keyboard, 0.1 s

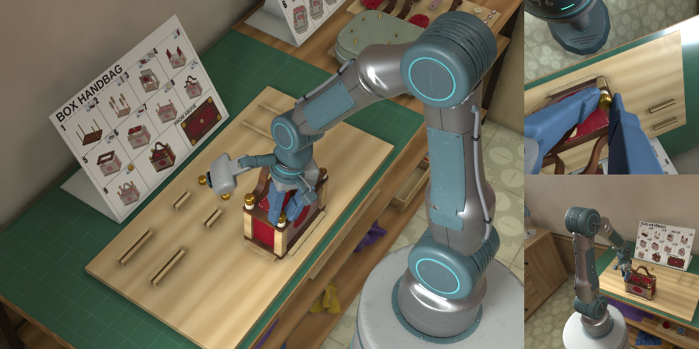R 28 1240 938, -15 99 -5, -94 -16 -30, 20. Camera 1404, 0 76 65, 100 0 0

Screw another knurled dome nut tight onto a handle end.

> w2 e11 x20
